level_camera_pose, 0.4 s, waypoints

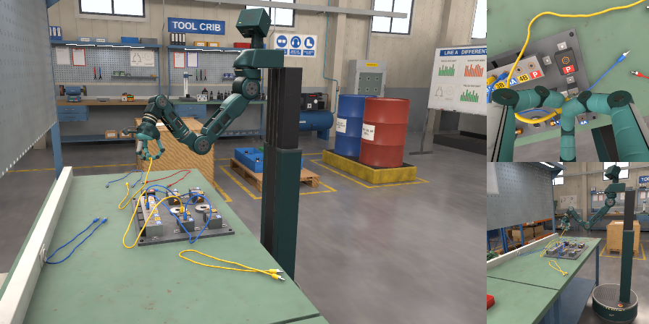R -386 372 1507, 0 100 3, 47 -3 88, 3, tips 0 -13 137, 1 1 128, -13 7 137. Base. Camera 1414, 1 24 97, 100 -2 0
R404593627500600503547497588003t500500500i500500500m500500500 B500500500

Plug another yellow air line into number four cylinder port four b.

R430591621513597482528514595000t500506495i504501504m509494492
